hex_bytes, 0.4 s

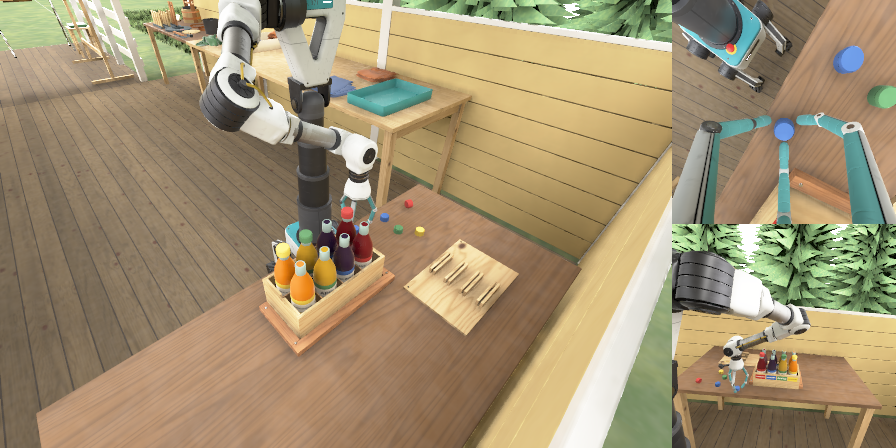R 75 706 792, 0 100 0, 67 0 -74, 45, tips 0 -29 200, 25 14 200, -25 15 200. Base. Camera 721, 1 66 76, 100 -2 0

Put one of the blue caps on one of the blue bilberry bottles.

800800800800800800DA680085A8007AA7CE8008577CC800800800800
